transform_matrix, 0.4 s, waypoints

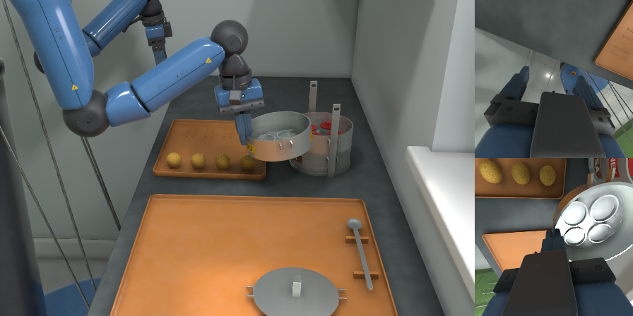R 477 -170 957, 16 0 -99, 99 3 16, 4. L 303 356 967, 14 9 -99, 1 -100 -9, 94. Base. Camera 308 -1313 1494, 12 88 -45, 99 -13 0
right matrix: -0.033 0.987 0.158 0.477 0.999 0.034 0.000 -0.170 -0.005 0.158 -0.987 0.957; gripper: 0.004
left matrix: 0.989 0.007 0.145 0.303 -0.007 -0.996 0.093 0.356 0.145 -0.093 -0.985 0.967; gripper: 0.094
base: 0.000 0.000 0.000

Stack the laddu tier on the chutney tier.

right matrix: -0.065 0.967 0.247 0.496 0.998 0.062 0.021 -0.079 0.005 0.247 -0.969 0.989; gripper: 0.000
left matrix: 0.989 0.007 0.145 0.303 -0.007 -0.996 0.092 0.356 0.145 -0.092 -0.985 0.967
